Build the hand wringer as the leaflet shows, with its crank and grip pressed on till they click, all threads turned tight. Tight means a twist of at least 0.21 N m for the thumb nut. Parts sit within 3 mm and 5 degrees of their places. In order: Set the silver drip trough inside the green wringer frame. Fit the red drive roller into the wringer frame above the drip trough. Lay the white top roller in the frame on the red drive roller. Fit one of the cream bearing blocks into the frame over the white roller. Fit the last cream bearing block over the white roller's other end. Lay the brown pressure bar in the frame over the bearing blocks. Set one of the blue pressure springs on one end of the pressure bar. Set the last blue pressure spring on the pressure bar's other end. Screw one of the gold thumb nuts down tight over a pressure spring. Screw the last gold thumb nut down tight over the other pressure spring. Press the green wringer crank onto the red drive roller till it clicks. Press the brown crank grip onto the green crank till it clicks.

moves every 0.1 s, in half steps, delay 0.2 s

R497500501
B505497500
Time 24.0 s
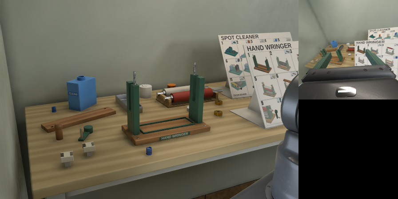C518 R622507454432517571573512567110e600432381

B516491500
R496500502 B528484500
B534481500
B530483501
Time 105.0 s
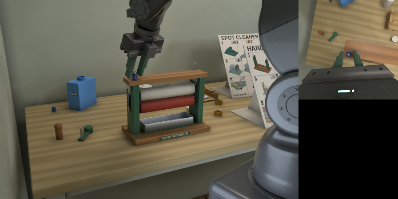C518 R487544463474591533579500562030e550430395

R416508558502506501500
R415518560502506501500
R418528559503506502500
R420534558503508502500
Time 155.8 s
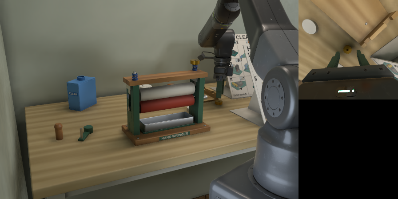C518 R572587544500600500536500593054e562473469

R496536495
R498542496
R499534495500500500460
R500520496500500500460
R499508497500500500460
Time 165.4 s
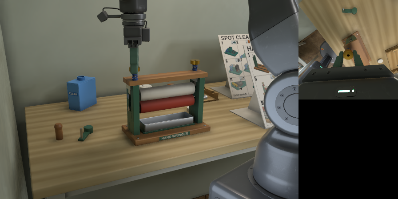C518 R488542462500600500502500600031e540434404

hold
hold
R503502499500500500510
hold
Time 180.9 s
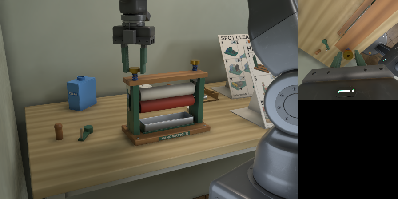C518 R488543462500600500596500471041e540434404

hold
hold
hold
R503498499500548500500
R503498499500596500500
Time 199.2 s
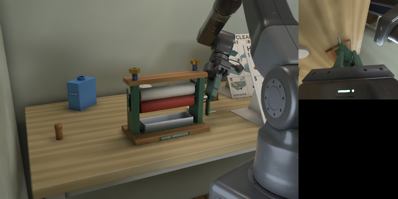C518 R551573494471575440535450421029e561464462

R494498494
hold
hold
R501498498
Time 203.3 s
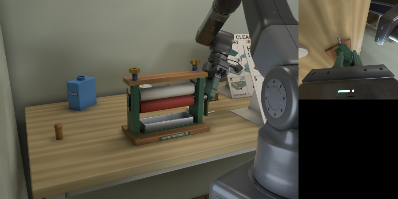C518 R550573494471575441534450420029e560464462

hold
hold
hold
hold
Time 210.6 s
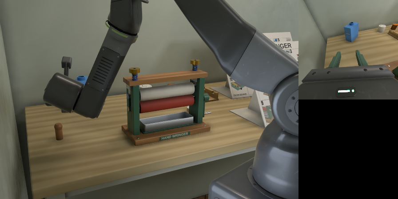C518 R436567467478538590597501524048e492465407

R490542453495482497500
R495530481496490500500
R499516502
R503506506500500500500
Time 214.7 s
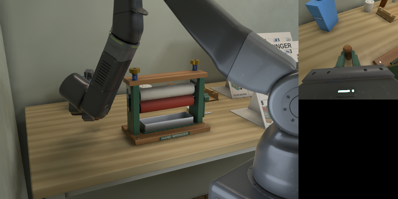C518 R456586488509564577600495493020e492472420

R604492572475552490500
R604492572475552490500
R602492571476552489500
R602492568474552490500
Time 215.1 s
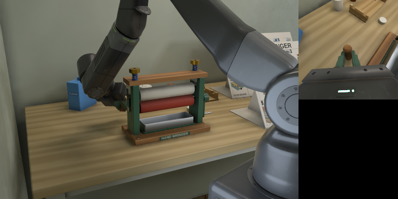C518 R478585504538575554589485458020e498471429

R603490566474552490500
R603490562474552492500
R604494548473552498500
R606496533471550506500
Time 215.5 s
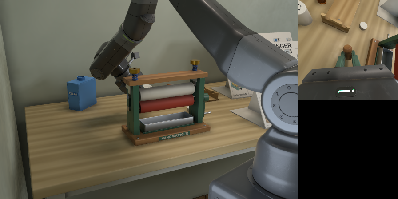C518 R497583517557579525569470434020e505478445

R607500511469546514500
R605504489471542522500
R600508467473538531500
R592510452475536536500
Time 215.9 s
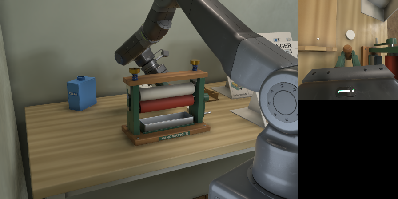C518 R520583524555582485544456422020e517485461

R586512439476532542500
R581512431477530544500
R578512429480528544500
R572510435482526540500
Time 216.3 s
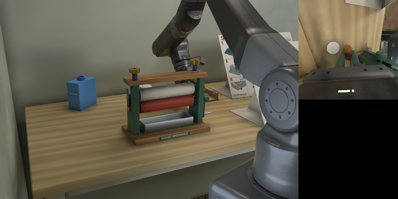C518 R543586513519587455535451420020e537478467

R561506445485522535500
R546504457487516527500
R521502471491510516500
R505500484496504507500
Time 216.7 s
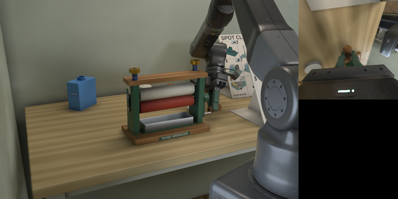C518 R556588501488582444535450420020e557473469

R498498492
R500498496
hold
hold
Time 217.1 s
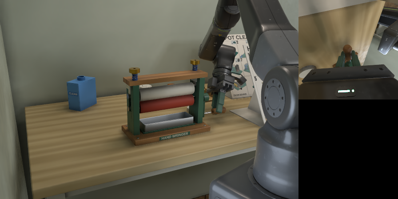C518 R559589497479578441535450421020e561473470

hold
hold
R498500496
hold
R498498496
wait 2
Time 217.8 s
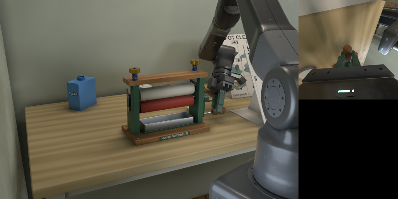C518 R559589497479578441535450421020e561473470

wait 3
R497498494
R492498491
R489498491
R491498495
R494498494
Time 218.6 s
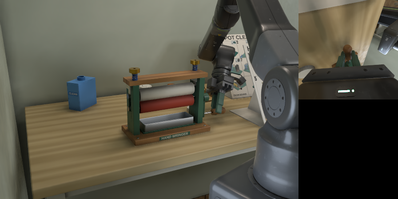C518 R558589496479578441535450421020e561473469

R494498494
hold
hold
R501498498
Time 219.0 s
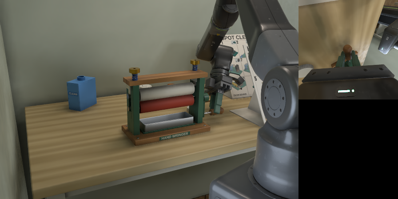C518 R556589496480579442535450421020e560472469

R507498500
hold
hold
hold
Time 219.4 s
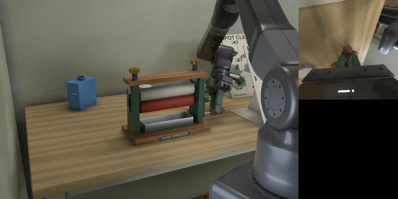C518 R557589496479578441535450421020e560472469

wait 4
R498498499501500498500
R497498498
R496498495
R496498495
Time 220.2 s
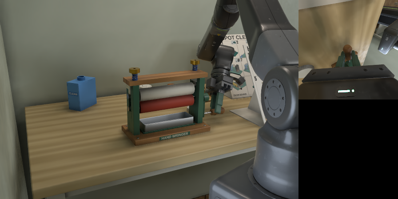C518 R557589496480578441535450421020e560472469

R494498494
hold
hold
R501498498
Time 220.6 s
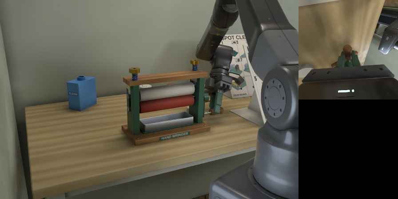C518 R556589496480579442534450421020e560472469

R505498499
R507498500
hold
hold
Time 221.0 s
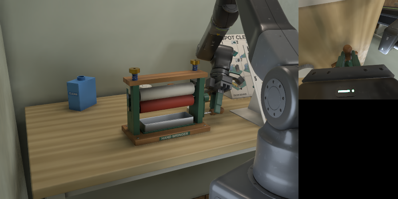C518 R557588496480579442535450421020e560472469

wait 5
R499500497
R498500496
R496498495
R494498494
R494498494
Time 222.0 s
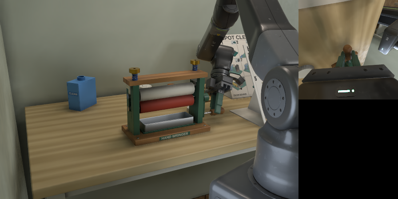C518 R557589496480579442535450421020e560472469

hold
hold
hold
R491498495
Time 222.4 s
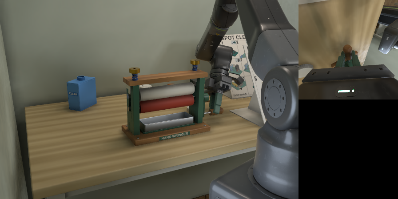C518 R556589495480579442535450421020e559472469

R483498490
R478498490
R478500490
R480500491
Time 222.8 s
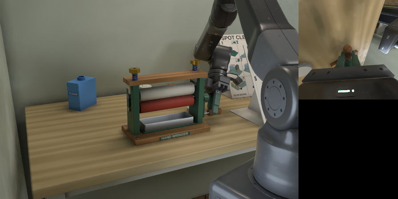C518 R554589494480579442535450421020e558472468

R483498490
R484498491
R486498492
R486498492
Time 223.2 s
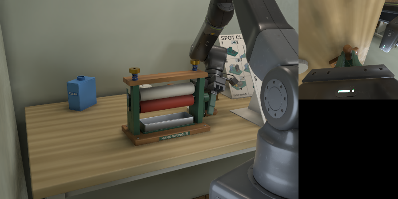C518 R550589493480579442534450421020e556471467

R483498490
hold
hold
hold
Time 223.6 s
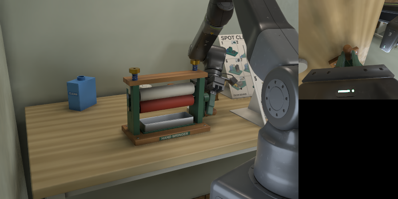C518 R549589493481579442534450421020e555470467

R494498494
R499498497
R501498498
R501498498
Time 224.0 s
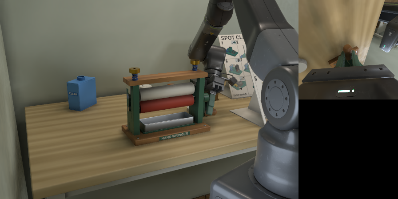C518 R549589493481579442534450421020e555471467

R501498498
hold
hold
hold
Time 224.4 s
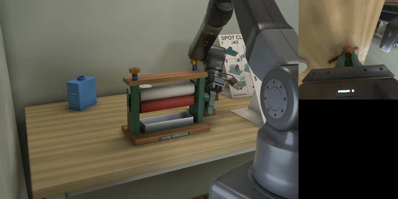C518 R549589493481579442534450421020e555471467

R501498498499500502516
hold
hold
hold
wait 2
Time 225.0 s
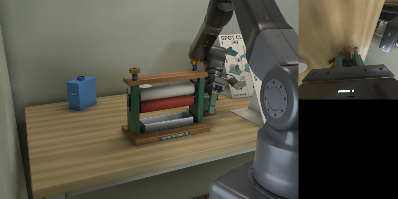C518 R550589493480578441535449421036e556471467

hold
R506476513
R511452529
R513432537
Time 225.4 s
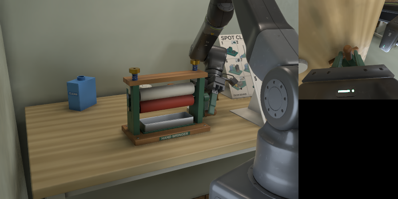C518 R550589493480578441535450421036e556471467

R513424537
R512420535
R511422529
R508438523
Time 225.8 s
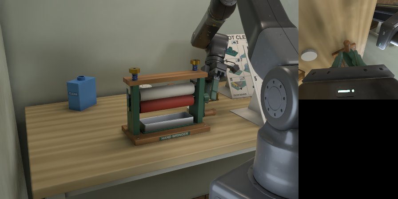C518 R552578500480578441535450421036e558468465

R505458515
R503478506
hold
hold
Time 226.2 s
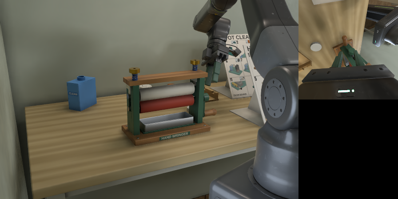C518 R554563506480578441535450421036e560465463

hold
hold
hold
hold
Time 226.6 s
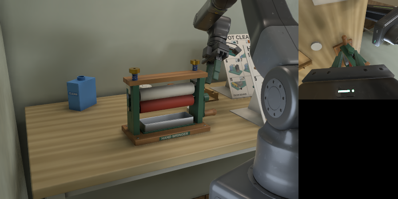C518 R554562507480578441535450421036e560465463

hold
hold
hold
hold
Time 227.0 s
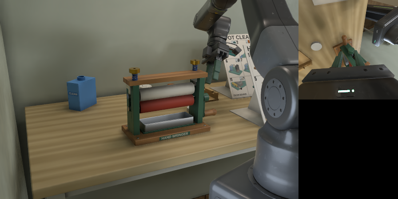C518 R554562507480578441535450421036e560465463

hold
hold
hold
hold
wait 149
done
